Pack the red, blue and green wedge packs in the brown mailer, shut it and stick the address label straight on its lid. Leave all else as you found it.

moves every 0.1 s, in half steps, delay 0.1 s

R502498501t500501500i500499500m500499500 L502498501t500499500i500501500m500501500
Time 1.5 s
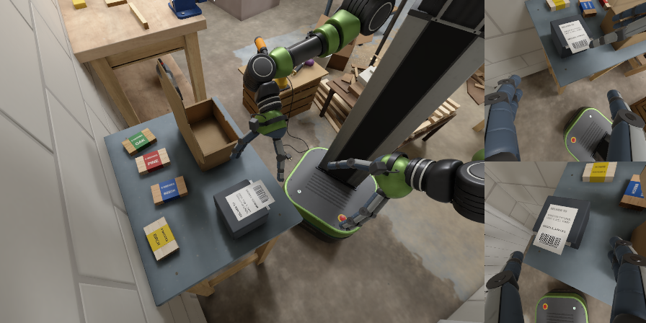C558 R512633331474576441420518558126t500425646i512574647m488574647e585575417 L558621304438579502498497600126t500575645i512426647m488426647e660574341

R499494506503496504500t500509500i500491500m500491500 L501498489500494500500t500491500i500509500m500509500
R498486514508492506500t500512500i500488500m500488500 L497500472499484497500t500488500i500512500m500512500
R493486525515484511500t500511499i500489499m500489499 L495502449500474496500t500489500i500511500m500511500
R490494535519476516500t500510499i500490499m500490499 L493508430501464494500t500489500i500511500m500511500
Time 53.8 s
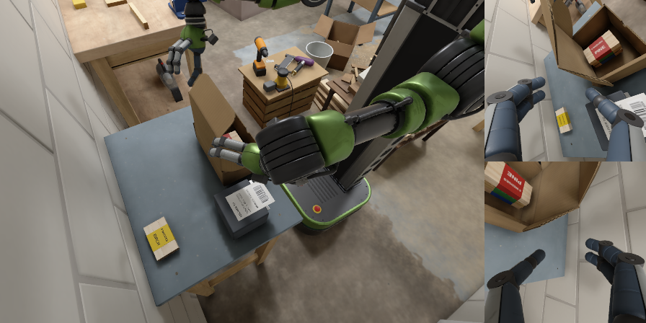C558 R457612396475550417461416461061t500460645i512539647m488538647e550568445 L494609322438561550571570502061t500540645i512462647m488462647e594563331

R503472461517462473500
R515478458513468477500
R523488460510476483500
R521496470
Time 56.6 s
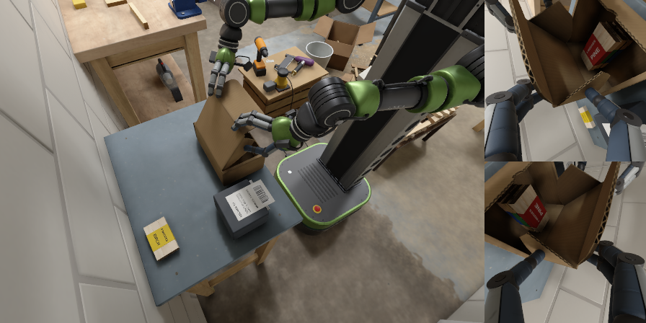C558 R483620382476541412508410456061t500460645i512539647m488538647e581575447 L504620344413541526533589470061t500539646i512460647m488462647e631575350

R512520521492498523500t500501501 L525518498486504520500
L513510500492502512500i500503499
Lt500499499
Rt500501500 Li500503499
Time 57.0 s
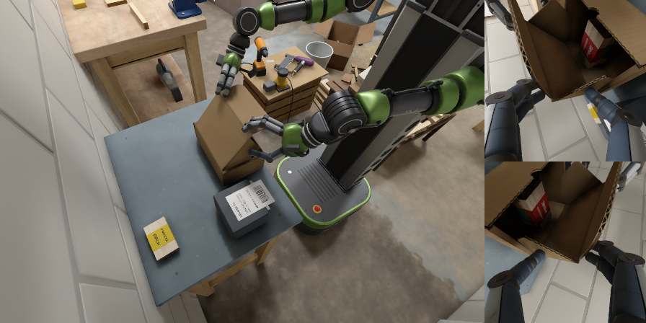C558 R485624386472531409522410462062t500460646i512540647m488538647e587575449 L508624344408531525520590461062t500540646i512460647m488462647e639575351

R502500501499500502500 Li500504500
Ri500497499 Li500504500
Rt500501499
Ri500496499
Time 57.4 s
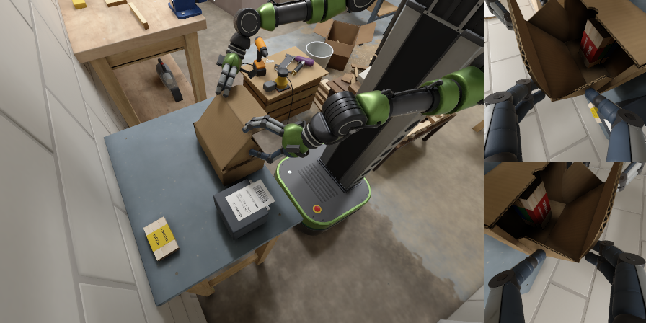C558 R485624386471531409523410462061t500461646i512540647m488538647e588575449 L508624344408530525519590460061t500539645i512460646m488462647e640575352

R500496500505500503500 Li500504500
R499492502515500507500
R499482506523500513500 Lt500500501i500504500
R501470512528500515500t500499500
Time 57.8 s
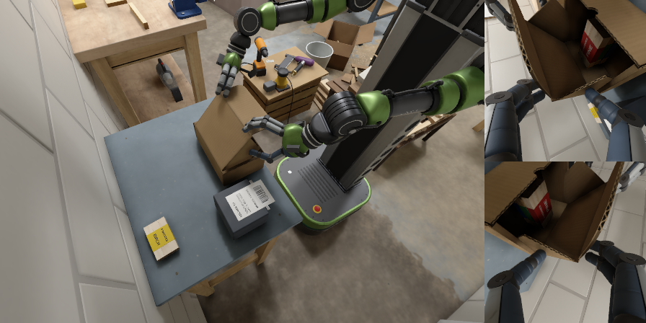C558 R485624386471534411525412459060t500461645i512539646m488538647e588575449 L508624344408530525519590461061t500539645i512461647m488462647e640575352

R504460515530496516500i500497500
R506454511524492515500i500500501 Li500505500
R506456507519484516500i500502501
R503464499518472517500
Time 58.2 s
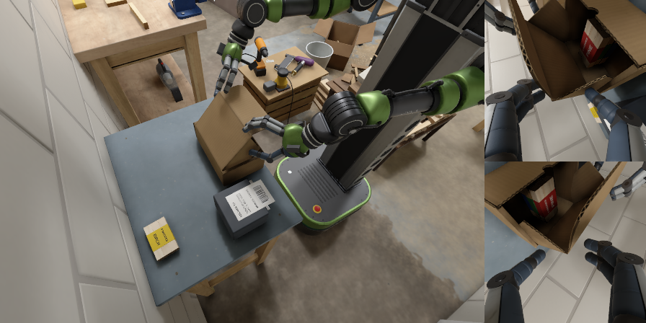C558 R485618388470544416533422447060t500461645i512537646m488538647e591574450 L508624344408530525519590461061t500539646i512461647m488462647e640575352

R501472494518464517500
R498478490520458518500 Lt500500499
R499484488520456518500 Li500505499
R499486488520456518500
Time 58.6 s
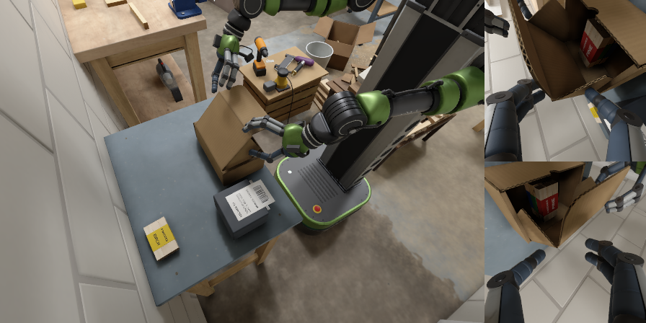C558 R485614387481551416551431448060t500461645i512538647m488538647e588575450 L508624344408531525519590461061t500539645i512461647m488462647e640575352

R501486487518456517500
R504486486518456517500
R506486483518456517500
R508488482518454517500
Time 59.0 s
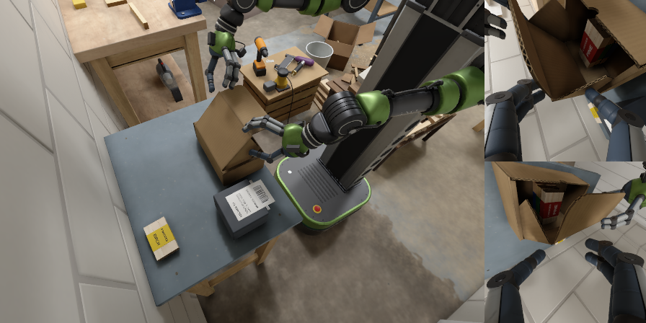C558 R486612385496558419569443456060t500461645i512538647m488538647e583575448 L508624344408530525519590461061t500540645i512461646m488462647e640575352

R509490480518454517500 Lt500500501
R512492479518456517500
R515492478520456518500
R518494475521456516500
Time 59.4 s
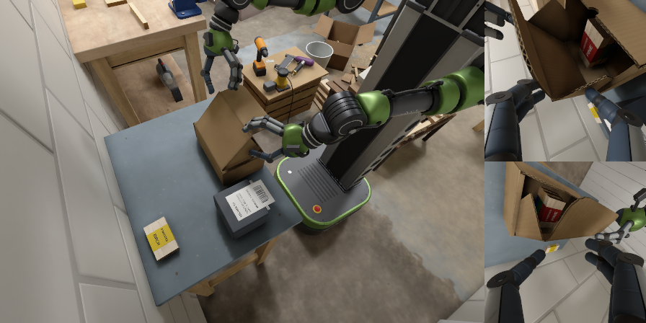C558 R487611382510567426583454470060t500461645i512538647m488538647e578575446 L508624344408530525519590461061t500540646i512461646m488462647e640575352

R519494474521456516500
R520494472519454516500 Li500505500
R520496472519454516500
R522496473519456516500
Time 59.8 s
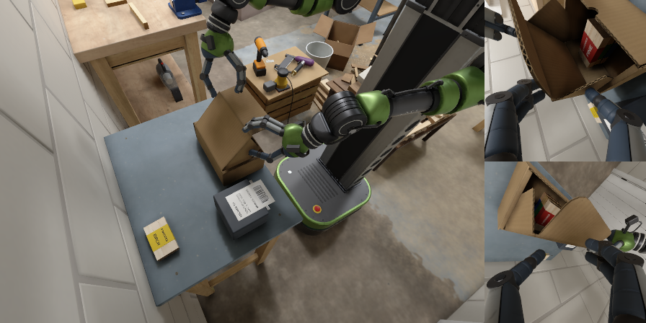C558 R491610378520576438593465487060t500461645i512538647m488538647e575574445 L508624344408531525519590461061t500540646i512461646m488462647e640575352

R522494473521456516500
R524494476521456516500
R524492476521456516500 Lt500500499
R524492478519456516500
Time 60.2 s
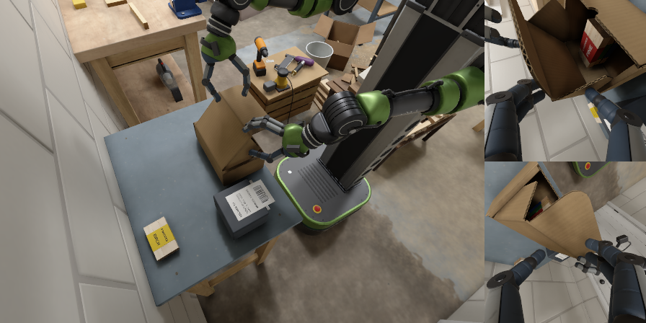C558 R494610374527584453596474507060t500461645i512538647m488538647e572574442 L508624344408531525519590461061t500540646i512461647m488462647e640575352

R524492476519456516500
R525494474519456516500
R524500472516462514500
R522514471513472510500
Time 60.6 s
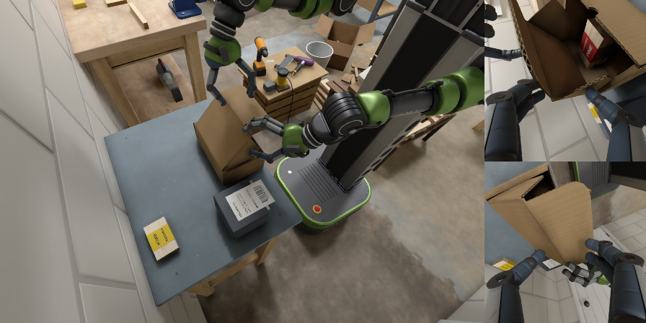C558 R498609371528591469594480528060t500461645i512538647m488538647e570573439 L508624344408530525519590461061t500540645i512461647m488462647e640575352

R518528475
R510540483503492504500
R502542490497498507500
R500540496492500516500
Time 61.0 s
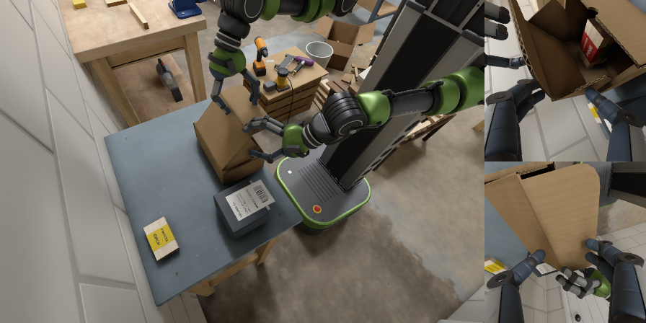C558 R500614367527593476591482536060t500461645i512538647m488538647e569573438 L508624344408530525519590461061t500540645i512461647m488462647e640575352

R501532498486500525500
R503526499483500532500
R497528496485500528500
R490534493488500521500
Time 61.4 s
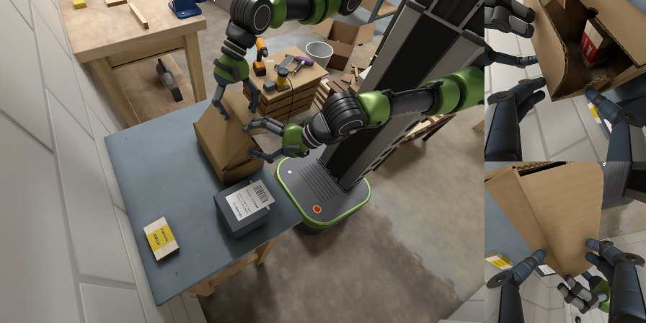C558 R500619366516594470593497537061t500461645i512539647m488538647e575574441 L508624344408530525519590461060t500540645i512463647m488462647e640575352

R479538488497500507500i500499500 Li500502500
R472540485503500493500i500498500 Li500501500
R466534482511500481500 Li500499500
R466530482515500472500 Li500498500
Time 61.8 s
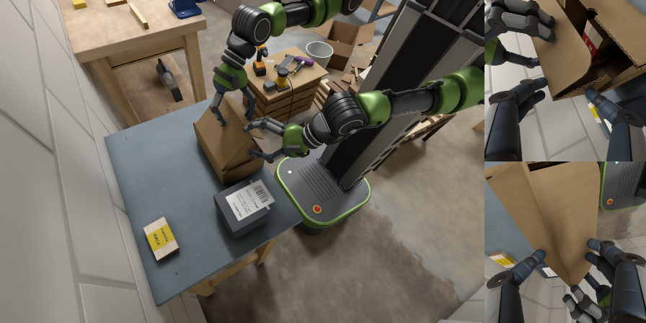C558 R496625365513594468593500538062t500461645i512541647m488538647e575574442 L508624344408531525519590460059t500540645i512465647m488462647e640575352

R474524486514500474500i500496500 L501496498495500497500i500497500
R485524493507500485500i500495500 L502492496486500491500i500497500
R500526500498502504500t500504500i500497500m500496500 L504482495477500487500
R514530509490502522500t500507500i500496500m500493500 L509470495472500485500
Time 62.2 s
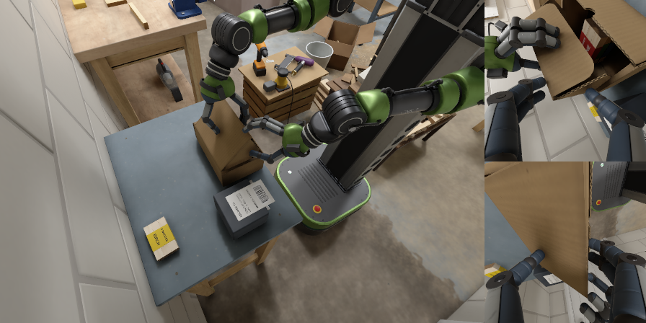C558 R492629362524594474592487537064t500460645i512541647m488541647e565572434 L508624344409534524521588457061t500540645i512463646m488462647e640575351

R523534513482500534500t500506500 L516462490473498487500t500492501i500509500m500508500
R525538514480500539500m500492499 L523460480480496491500t500488501i500512500m500512500
R523536513481500535500t500502500i500498500m500496500 L527472471492490494500t500488500i500512500m500512500
R520528509486500525500t500500499i500501500m500501500 L529492467503482499500t500497499i500502499m500503499
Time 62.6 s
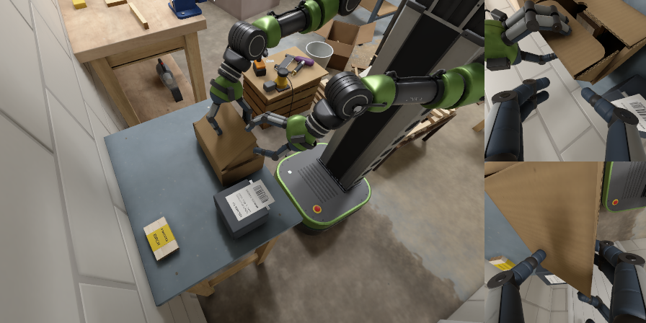C558 R494633363507593465592507537061t500462645i512540647m488541647e573574440 L511618342411543518528580446044t500531646i512470647m488470647e640575351

R516518508t500499500i500502500m500502500 L527514471512472503500t500492498i500506499m500507499
R513510506499500502500t500498500i500503500m500503500 L524532476519462507500t500497500i500502500m500502500
R509504504503502495500t500500501i500501500m500501500 L525540481523458508500t500492498i500506499m500507499
R509502504506502492500t500499500i500501500m500501500 L525546483523456507500t500500501i500501501m500501500
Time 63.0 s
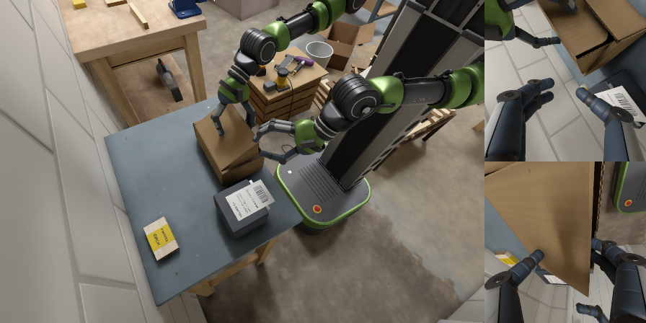C558 R496636364500592461592515537070t500458645i512544647m488545647e579575445 L515621337409541506534583456032t500524645i512476646m488475646e644574352

R509502504507500490500t500493500i500505500m500505500 L527546480523454507500t500496499i500503499m500504499
R511504505505500489500t500493501m500506500 L531548477523454507500t500503502i500499501m500499501
R513506506504500491500t500491501i500506500m500507500 L533548471523454508500t500502501
R515508507504500491500t500493501i500502500m500502500 L536548470523456508500
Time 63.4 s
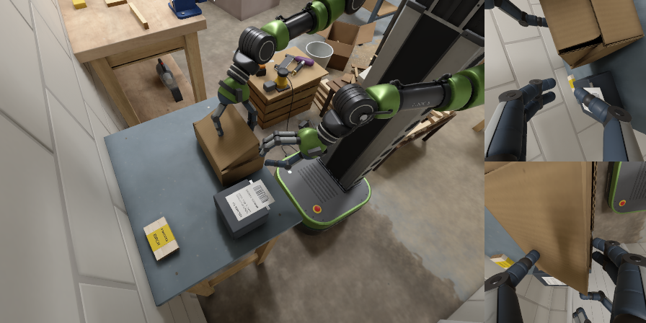C558 R497636365504593463592510537082t500450645i512549647m488550647e579574444 L519628333408538488539589477029t500523645i512477646m488478646e647574352

R516512508t500493500i500503500m500502500 L538544471523456508500m500499500
R518520508503500493500 L540540475525456507500
R516530508 L540538477525456507500
R513536506 L537536478523456507500
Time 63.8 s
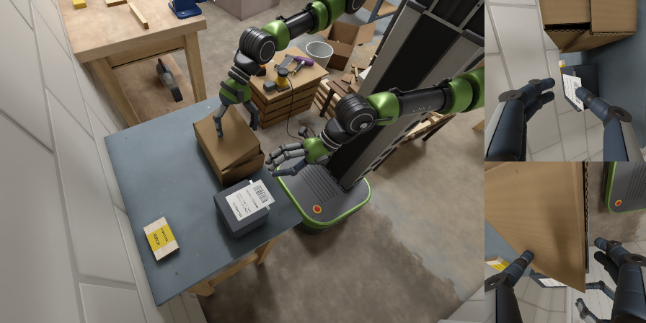C558 R499637366507593464592508537093t500442645i512552647m488552647e579574444 L525635328411536471538592498031t500524646i512476647m488476647e649574352

R509532504t500502500 L524536478520462505500
R507522503t500503501 L505536476515470505500
R505502504t500509501i500493500m500493500 L492530479
R505480509t500513501i500491500m500490500 L493518486505490503500
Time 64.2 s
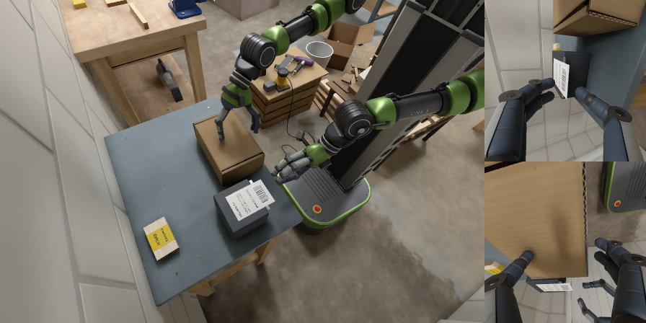C558 R500641366507593465593507537093t500442645i512552647m488552647e579574444 L528641324418537457534593516031t500524646i512476647m488476647e649574352

R506462511i500496499m500496499 L496508494
R505448513t500504500i500496500m500496500
R504454511501500498500t500504500
R504470506i500497500m500496500
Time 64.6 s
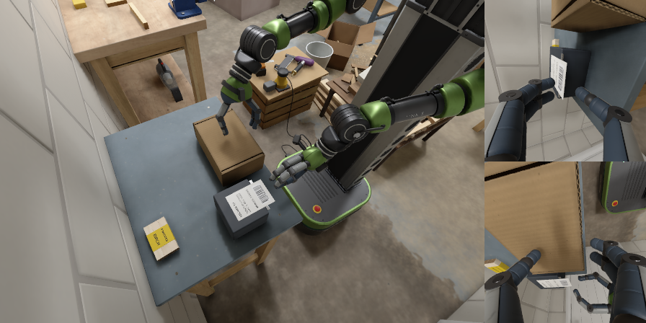C558 R500636367508593465593506537075t500453646i512545647m488545647e580575445 L527643322419537455532593518031t500524646i512476647m488476647e647574352

R503486504t500502500m500499500
R502494501t500504500i500496500m500496500
Rt500501500i500499500m500501500
Ri500501500m500501500
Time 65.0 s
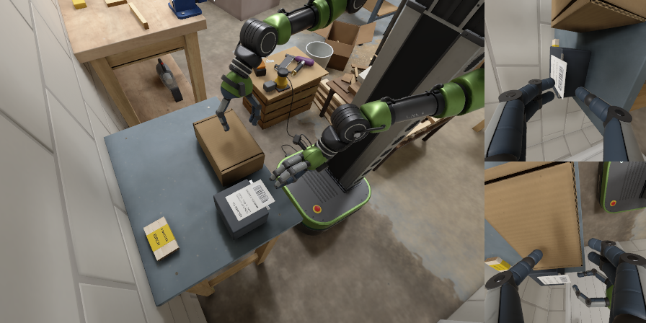C558 R500633368509593466593505537068t500457646i512542647m488542647e580575446 L527643322419537455532593518031t500524646i512476647m488476647e647574352

R500498500500502500500t500503500i500496500m500496500 L500498500t500498500i500503500m500503500
R495492497501510494500t500511500i500488500m500488500 L490502493t500496499i500504499m500503499
R486486496500518485500t500511500m500488500 L475506486t500498500i500503500m500502500
R479484493499528478500t500504500i500498500m500498500 L465508481t500494498i500504499m500504499
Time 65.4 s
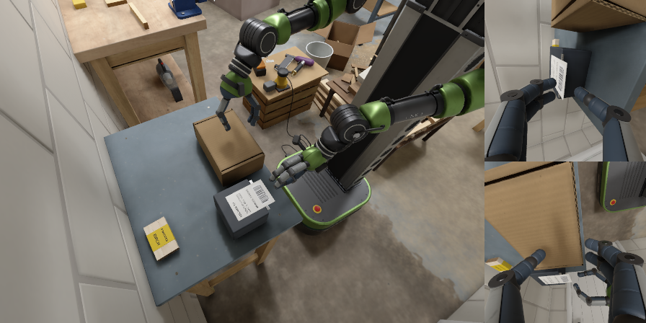C558 R500633368509593465594503535055t500463646i512535647m488536647e580575445 L527643322419537455532593518026t500522645i512479646m488478646e647574352

R475484493497534472500t500506498i500496499m500495499 L461508480t500498500i500503500m500502500
R471486491498540471500t500504500i500496500m500496500 L465508481t500496500i500504500m500504500
R473488492499542469500t500505499i500496499m500496499 L470506484t500498501i500504500m500504500
R473488492500544471500t500511498i500492499m500492499 L483504490t500497501i500504501
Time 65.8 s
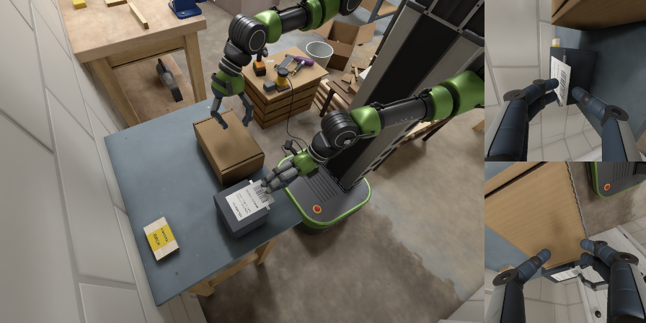C558 R496630366517591462598489517043t500470645i512530646m488530646e575574442 L520645318419537455532593518019t500518645i512483646m488482646e640575351

R475488493500544471500t500502500i500498500m500498500 Lt500496500i500504500m500504500
R477488492499544473500t500498501i500500501 L498500499t500495500i500505500m500504500
R477488492499544473500m500502501 Lt500495500i500505500
R477490492497544472500 Lt500496500i500505500m500504500
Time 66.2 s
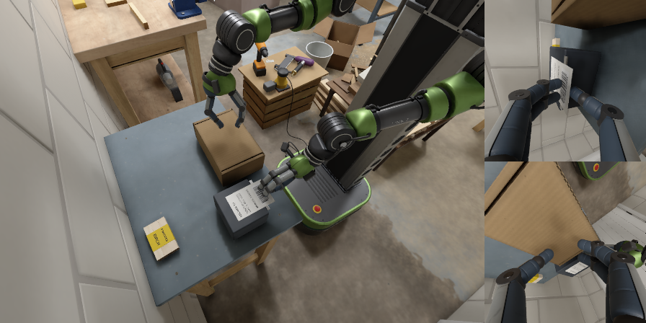C558 R492629365521588457596473493037t500473645i512527647m488527646e568573437 L519645317419537455532593518009t500513645i512488647m488486646e637575351

R477490492497544472500 Lt500495500i500505500m500504500
R477490492499544473500 Lt500495500i500505500m500504501
R479490493499544473500 L502496501t500495500i500505500m500504500
R481490493499544473500 L498482499i500501499m500505500
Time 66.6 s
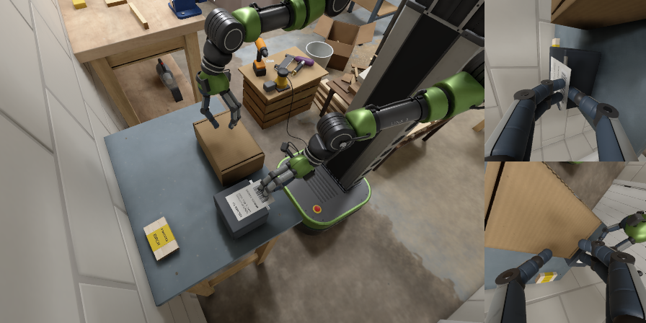C558 R488627363523584451586459471039t500471646i512528647m488528647e563571434 L519645317419537455532593518000t500509646i512492647m488490647e637575351

R483492494499544473500 L495466497t500498499i500503498m500501499
R481492493499544473500 L489450495t500493497i500508497m500505498
R484492492499544473500 L485438491t500488493i500512495m500509495
R484490492497544472500 L483430490t500485492i500514494m500512495
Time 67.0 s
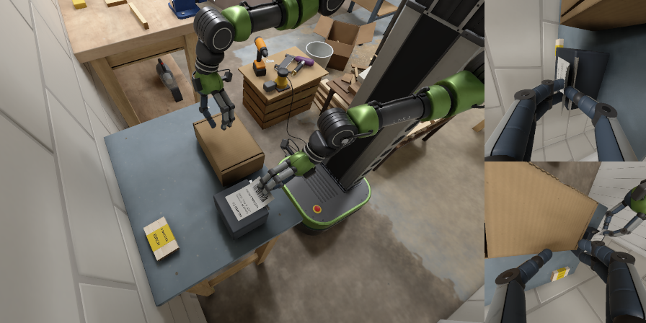C558 R485626361523580445569447451039t500471646i512528647m488528647e557569431 L517640317419537455532593518000t500507645i512493647m488492646e638575351

R485492493497542472500 L481424489m500511495
R486492496498540475500 L485420491
R489494495499534478500 L486424491
R493494497 L491444496i500512495
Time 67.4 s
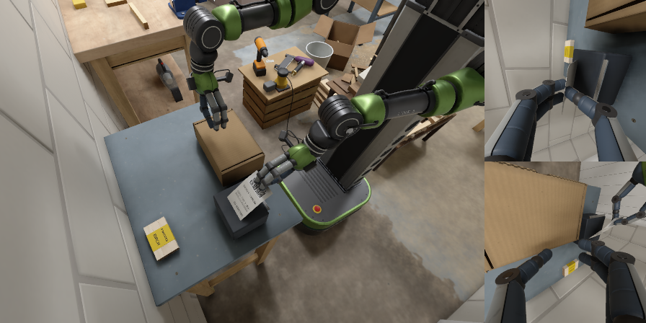C558 R482625360521576439548438438039t500471646i512528647m488528647e553567429 L514628315419537456533593518000t500506645i512494646m488493646e638575351

R496496498501512494500 L496468498
hold
R502498501
R502498501500500500500
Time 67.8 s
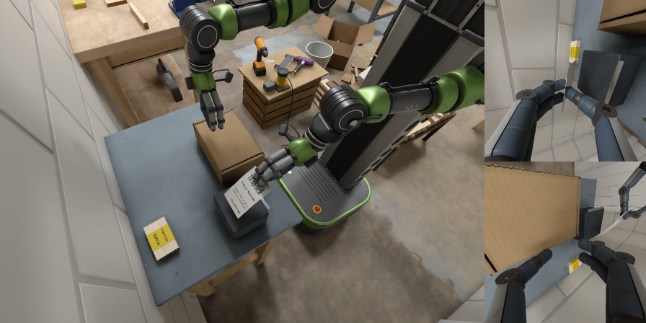C558 R481625360520576438540436435039t500471646i512528647m488528647e551566428 L513623314419537455533593518000t500506645i512494647m488493646e638575351

hold
R495500506500504496500 L498496514
R481500518498512490500 L489492537
R467502529499522484500 L480488570497500501500
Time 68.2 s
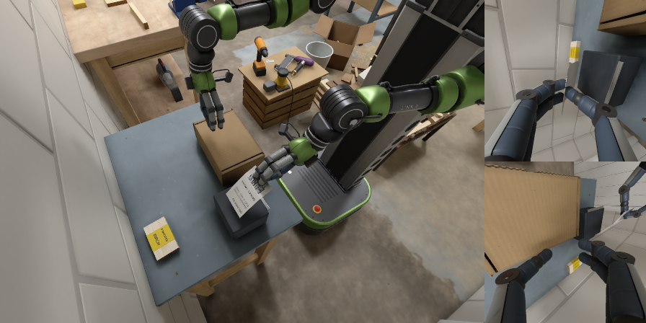C558 R481625360520576438539435434039t500471646i512528647m488528647e551566428 L513623315419537455532593518000t500506645i512494647m488493646e638575351

R454502536498530477500 L471492601
R451506539497536472500 L464494624498500504500
R453506535497538472500 L459496635498500504500
R460506530497540472500 L457494639497502505500
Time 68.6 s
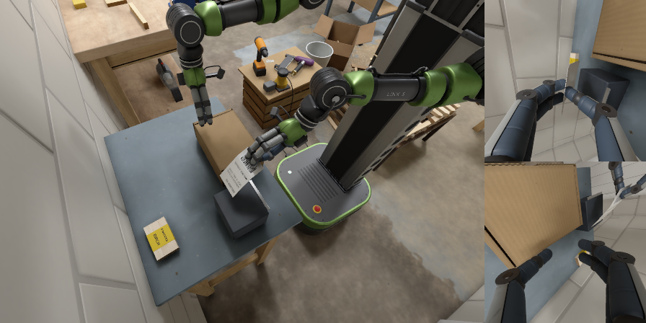C558 R473625365519572433519431430039t500471646i512528647m488528647e545564428 L508622331418536455532593517000t500506645i512494647m488493646e635575351

R469506523498540471500 L455490638
R478506514498540471500 L459486635498502504500
R486508507498538471500 L462484628498500504500
R491508500497538472500 L469494605
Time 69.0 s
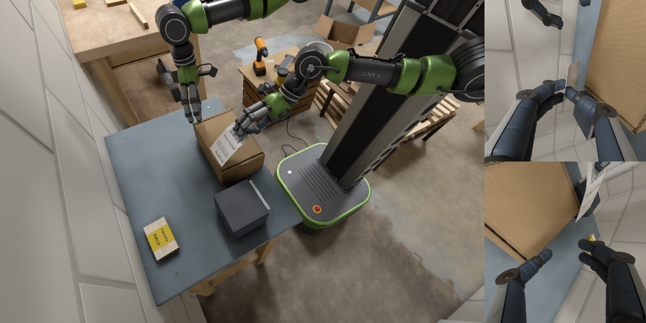C558 R468627368515569429492429430039t500471646i512528647m488528647e537560429 L500620353417533454529594516000t500506645i512494647m488493646e626574353

R499510493497540472500 L479512574
R507510485498540471500 L489530543503500499500
R515512478498540471500 L499546522504502497500
R519510474497536472500 L508554511505502494500
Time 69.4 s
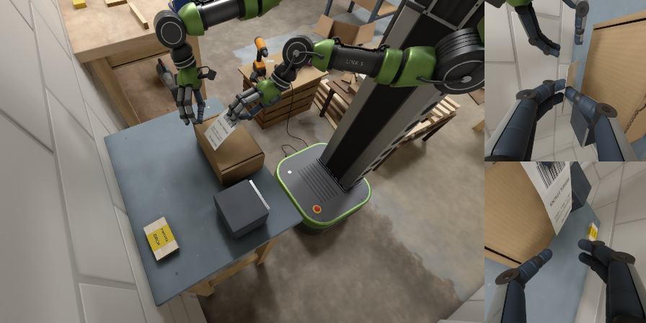C558 R467629367510566425466432435039t500471646i512528647m488528647e534558428 L496623365418533454529594516000t500506645i512494647m488493646e618573358

R521510474498530477500 L516554508506500492500
R518506480499522484500 L522550510506500492500
R512504488 L524546511504500491500
L520536509503500493500
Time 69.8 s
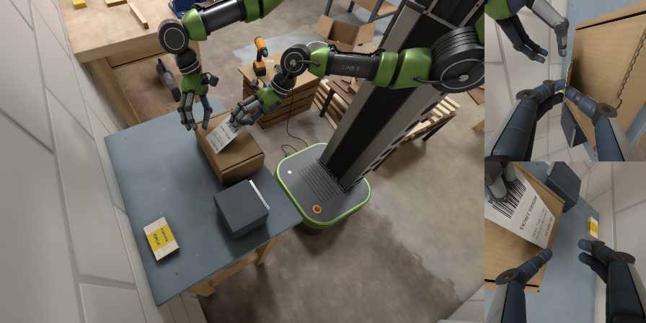C558 R470630363505564424448437443039t500471646i512528647m488528647e534557428 L498631366419537455533593518000t500506645i512494647m488493646e616572358

L514522504503500495500
hold
hold
hold
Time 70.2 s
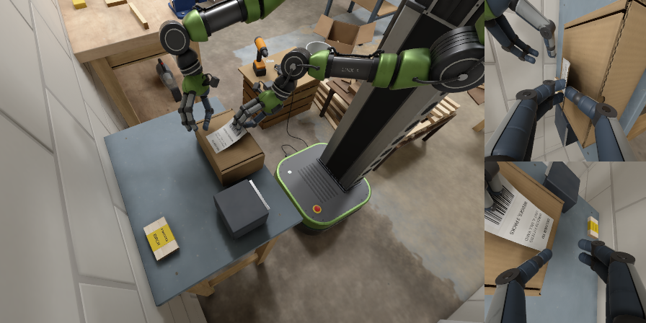C558 R470631363505564424446437444039t500471646i512528647m488528647e534558428 L500635367420540456535592519000t500506645i512494647m488493646e616572359

hold
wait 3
R504496500
hold
hold
